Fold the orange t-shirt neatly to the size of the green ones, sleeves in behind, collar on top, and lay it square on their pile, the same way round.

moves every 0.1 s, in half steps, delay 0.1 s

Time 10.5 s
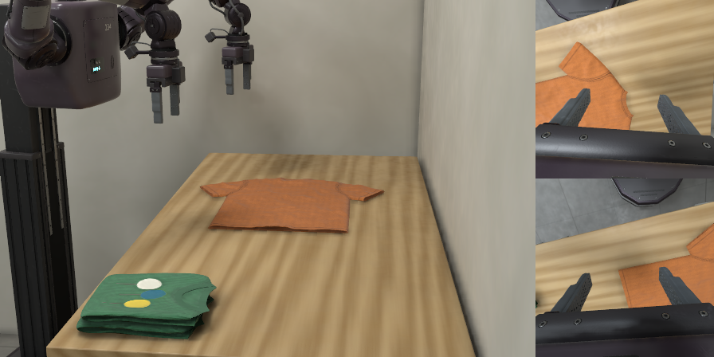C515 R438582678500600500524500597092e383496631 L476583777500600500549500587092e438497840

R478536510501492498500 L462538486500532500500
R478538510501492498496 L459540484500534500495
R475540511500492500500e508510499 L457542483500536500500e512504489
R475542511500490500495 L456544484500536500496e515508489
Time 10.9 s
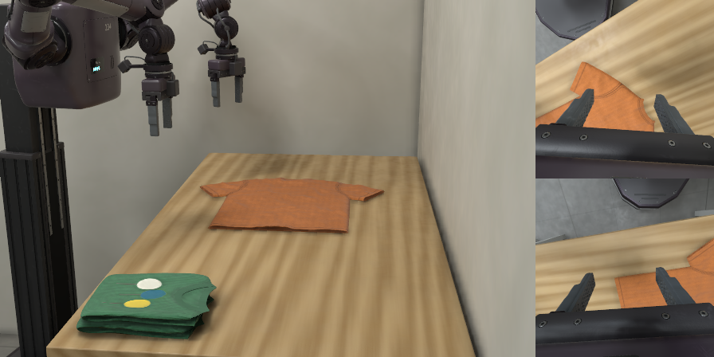C515 R433591681500600500518500598083e384500630 L468592774500600500570500572082e440499839

R477540512500490500500 L455544486500536500500e519516490
R477538512500492500496 L458544485500536500495e525528492
R477538509500492500500 L460542485500536500500e526530491
R480538509500492500495 L460540485500532500496e526526488
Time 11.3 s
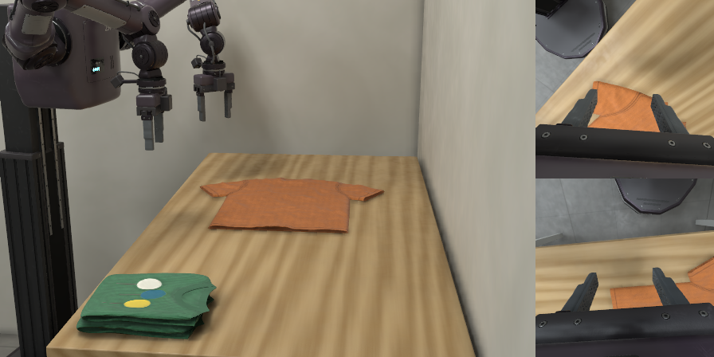C515 R429600683500600500512500599074e386502629 L459602771500600500587500549073e445504838

R481534510500492500500 L462536486500530500500e523520488
R481530510500492500496 L466532487498528499495e520520485
R482526509500494500500e512524495 L472528490498524499500e517518486
R485522506500496500495e511524493 L475524492500520500496
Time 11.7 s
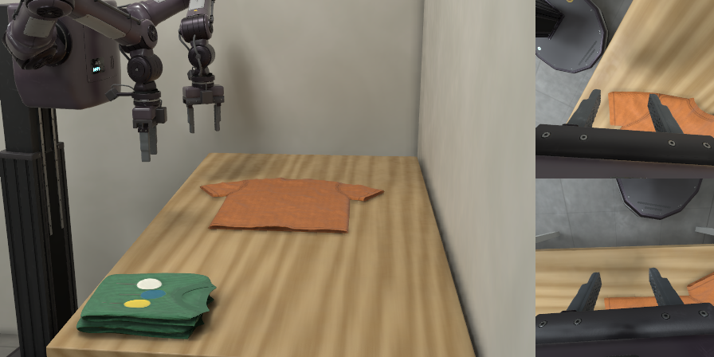C515 R425607685500600500506500600065e389506629 L452610768500600500595500530064e449508835

R489516504501496498500e507512498 L481516495500514500500
R495510503e506504499 L487510497500510500500e509514495
R496504502 L493506499e507516501
hold
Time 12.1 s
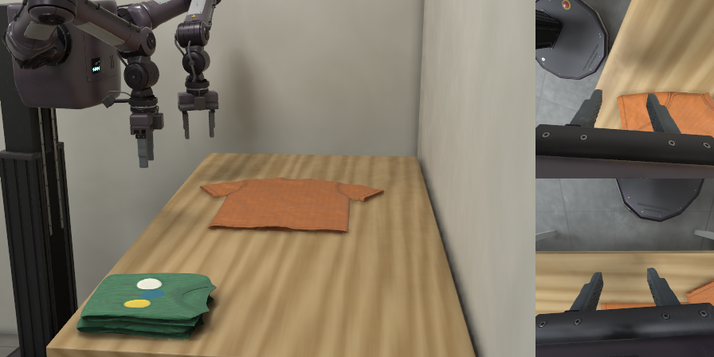C515 R424610686500600500504500600060e390508628 L449613767500600500598500522060e451511833

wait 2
R497500500
hold
L497498500
hold
L497498500
hold
